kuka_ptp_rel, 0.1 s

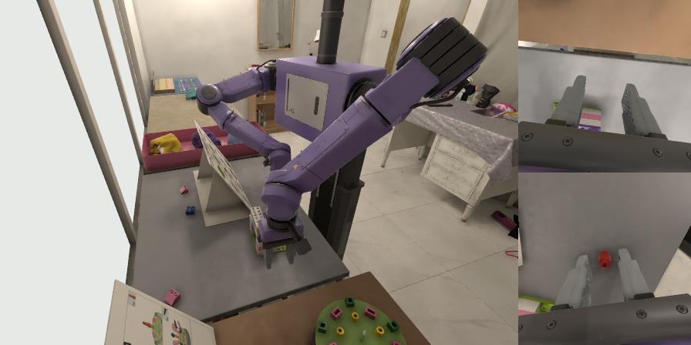R joints 81 10 51 125 -101 -76 48, 204 -21 29, 1 -1 -100, -99 -16 0, 35. L joints 137 38 11 115 -52 -47 -57, 439 301 153, 0 0 -100, 95 -32 0, 47. Torso joints 825. Base. Camera 707 629 667, -46 -72 -53, -84 54 0

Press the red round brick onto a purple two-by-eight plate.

R: PTP_REL {A1 -0.07, A2 0.02, A3 0.06, A4 -0.03, A5 0.02, A6 -0.09, A7 -0.01}
